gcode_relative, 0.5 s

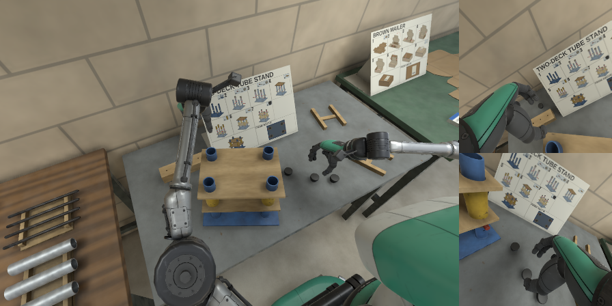R 504 -153 118, -2 17 -99, 100 -7 -3, 54, tips 15 12 124, 24 81 125, 7 81 125, -10 40 66, -22 39 60. L 712 176 301, 0 -13 -99, -100 -1 0, 54, tips 15 -12 124, 24 -81 125, 6 -81 125, -10 -40 66, -21 -39 59. Base. Camera 232 303 770, 57 -24 -79, -43 -90 -4

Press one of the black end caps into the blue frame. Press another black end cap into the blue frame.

T1 G91 G1 X0.1 Y-4.9 Z-4.8 A-1.5 B-0.8 C2.8 S53.2
M100 (base) 0.7 0.6 0.0
